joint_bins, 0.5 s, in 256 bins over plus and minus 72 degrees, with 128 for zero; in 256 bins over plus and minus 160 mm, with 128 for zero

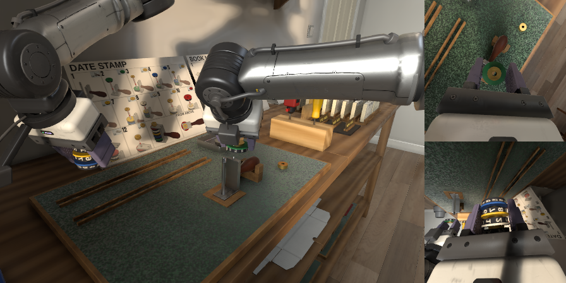R joints 63 14 -84 44 75 -104 4, 561 -201 979, -49 -25 -84, 46 -89 0, 46. L joints 48 10 -85 85 89 -79 93, 320 -80 968, -59 -26 -77, -41 91 0, 45. Torso joints 550. Base. Camera 719 208 1157, -69 -62 -37, -67 74 1

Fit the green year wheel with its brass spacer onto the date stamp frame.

128 128 128 128 128 128 128 103 133 117 125 112 132 114 104 100 128 128 128 128
